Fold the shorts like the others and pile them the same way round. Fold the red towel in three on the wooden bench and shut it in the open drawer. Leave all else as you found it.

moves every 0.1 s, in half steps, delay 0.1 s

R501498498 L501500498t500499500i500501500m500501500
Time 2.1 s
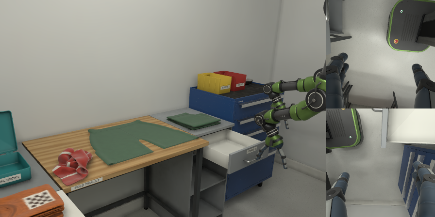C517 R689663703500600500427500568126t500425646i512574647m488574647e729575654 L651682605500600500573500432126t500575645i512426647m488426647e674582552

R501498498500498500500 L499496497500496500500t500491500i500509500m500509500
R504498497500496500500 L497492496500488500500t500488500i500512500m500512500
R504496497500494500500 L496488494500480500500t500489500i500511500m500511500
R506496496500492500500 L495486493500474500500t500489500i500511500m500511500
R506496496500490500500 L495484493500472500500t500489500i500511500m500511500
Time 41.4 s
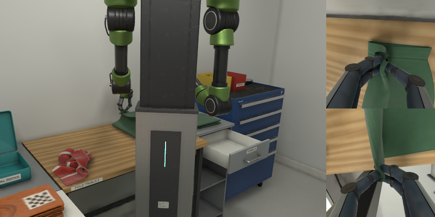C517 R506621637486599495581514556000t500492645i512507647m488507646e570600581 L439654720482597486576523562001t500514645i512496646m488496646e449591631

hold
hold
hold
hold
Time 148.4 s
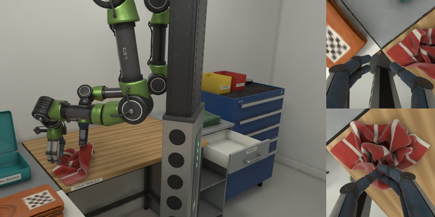C517 R412651573491600500484498599000t500490646i512503647m488504647e499580597 L401644520500600500508500600038t500528645i512473647m488472647e484578486

R528494494498536502500 L509522517
R528494494500536500500 L509522517
R526496494500536500500 L509522517
R526498496500536500500 L509522517
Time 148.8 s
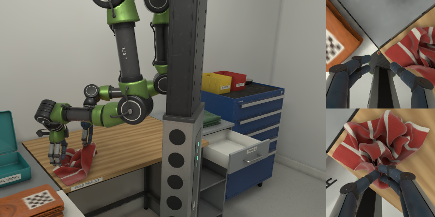C517 R417650572491600502507499600000t500490646i512503647m488504647e509579598 L402649523500600500508500600038t500528645i512473647m488472647e483578486

R524500496498536500500 L507522516
R524500496498536500500 L507524516
R522500495498536500500 L507524516
R522500495500534500500 L509524517
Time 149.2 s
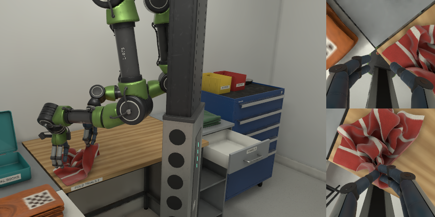C517 R421650571492600503527499596000t500490646i512503647m488504647e515578599 L403653526500600500508500600038t500528645i512473647m488472647e482578485

R522500495500534500500 L509524517
R524502496500532500500 L509522517
R522502495498532500500 L507522516
R520502495498530502500 L507522516
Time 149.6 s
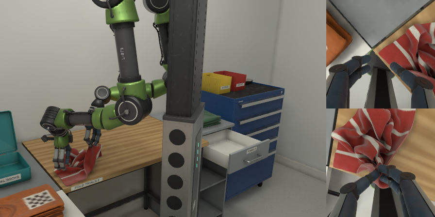C517 R425650570493600504545499589000t500490646i512503647m488504647e519577601 L404657529500600500508500600038t500528645i512473647m488472647e481578484

R518502495498530502500 L507522516
R518504497500528500500 L507522514
R518504497500528500500 L505520514
R518506497500526500500 L505520514
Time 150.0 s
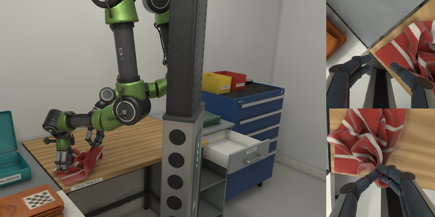C517 R427651570494600505559500581000t500490646i512503647m488504647e523575604 L405660531500600500508500600038t500528645i512473647m488472647e480578484

R518506497500524500500 L505518514
R516506497500522500500 L505518512
R514506497500522500500 L505516510
L503510508
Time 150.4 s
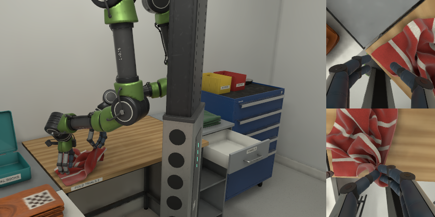C517 R430652569495600505569500572000t500490646i512503647m488504647e525575606 L406663534500600500508500600038t500528645i512473647m488472647e479579484

hold
hold
hold
hold
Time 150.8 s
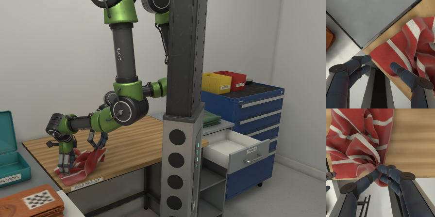C517 R431652569495600506573500568000t500490646i512503647m488504647e525574607 L406665534500600500508500600038t500528645i512473647m488472647e478579484

L502506504
L503512508502500500500
L505520512
L505524512504500500500
L505528512
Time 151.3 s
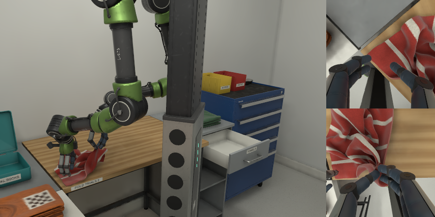C517 R431652569495600506573500569000t500490646i512503647m488504647e525574607 L406667536500600501508499600038t500528645i512473647m488472647e477579484

L503530508
L502530506502500500500
L502530502
L502528502
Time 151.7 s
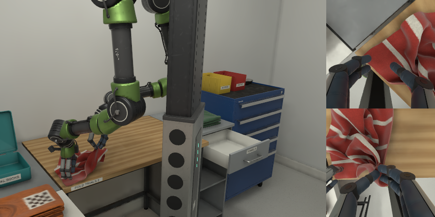C517 R431652569495600506573500569000t500490646i512503647m488504647e525574607 L407672537500600502508498600038t500528645i512473647m488472647e475579485

L502524500
L502516500
hold
hold
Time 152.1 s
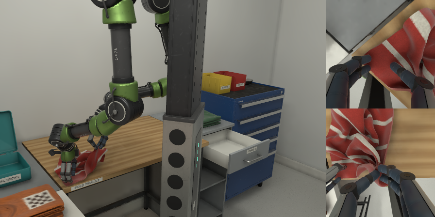C517 R431652569495600506573500569000t500490646i512503647m488504647e525574607 L407676538500600502508498600038t500528645i512473647m488472647e474579486

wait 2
L500502500
L500504500
L500506500
L502506498
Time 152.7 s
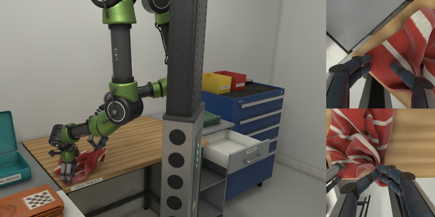C517 R431652569495600506573500569000t500490646i512503647m488504647e525574607 L407676538500600502508498600038t500528645i512473647m488472647e473579486

L502506498
L502506498m500501500
hold
hold
L502504500
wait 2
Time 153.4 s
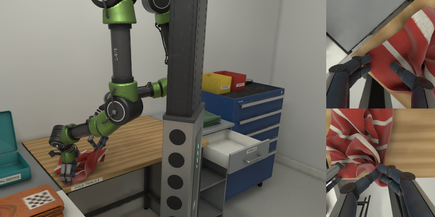C517 R431652569495600506573500569000t500490646i512503647m488504647e525574607 L407677538500600502508498600038t500528645i512473647m488473646e473579486

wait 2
Lt500495500i500505500m500505500
hold
Li500505500
Lt500495500i500505500m500504500
Li500505500m500504500
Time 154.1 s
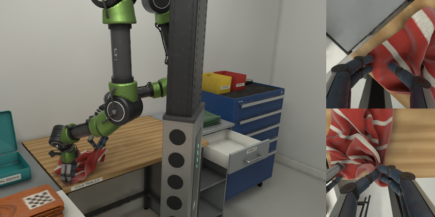C517 R431652569495600506573500569000t500490646i512503647m488504647e525574607 L407677538500600502508498600028t500523645i512478646m488477646e473579486

Lt500495500m500504500
Lt500495500i500504500m500504500
Lt500495500i500504500
L502504498t500495500i500504500m500504500
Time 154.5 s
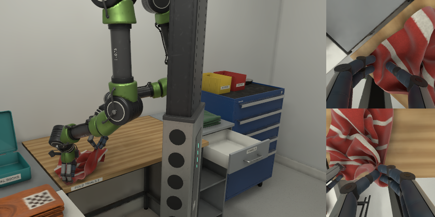C517 R431652569495600506573500569000t500490646i512503647m488504647e525574607 L407677538500600502508498600018t500517645i512483646m488482646e473579486

Lt500495500i500504500m500503501
Lt500495500i500504500m500503501
Lt500495500i500504500m500504500
Lt500495500i500504500m500504500
